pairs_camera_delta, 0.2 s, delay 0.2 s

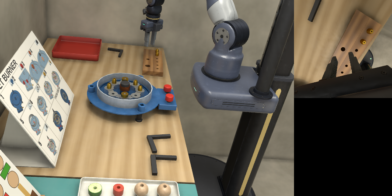R 13 -275 1623, -12 85 51, 72 -28 64, 32. Base. Camera 701, 11 -85 -51

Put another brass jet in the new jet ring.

position x=+41 y=-10 z=+51 rotation rx=-0.7 ry=+7.3 rz=+4.1 | base forward=+0 left=+0 turn_left=+0.0
